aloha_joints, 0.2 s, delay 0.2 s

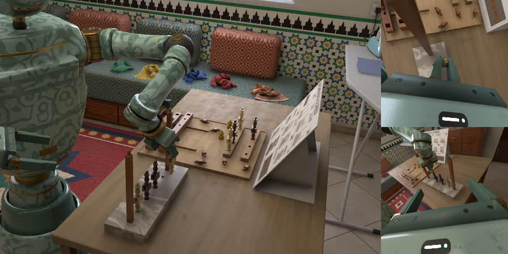R joints 89 76 -83 131 -68 26 -42, 461 -157 264, 36 88 -33, 93 -38 0, 110. L joints 109 29 -112 103 -143 129 115, 492 216 132, 0 57 -82, 100 -1 0, 13. Torso joints 281. Base. Camera 1219 -505 752, -60 66 -46, 72 69 6
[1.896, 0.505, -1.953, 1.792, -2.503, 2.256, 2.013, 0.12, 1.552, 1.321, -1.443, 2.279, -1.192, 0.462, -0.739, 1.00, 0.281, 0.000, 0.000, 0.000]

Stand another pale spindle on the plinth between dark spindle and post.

[1.885, 0.496, -1.962, 1.887, -2.481, 2.255, 2.124, 0.00, 1.554, 1.322, -1.443, 2.279, -1.195, 0.462, -0.737, 1.00, 0.281, 0.000, 0.000, 0.000]
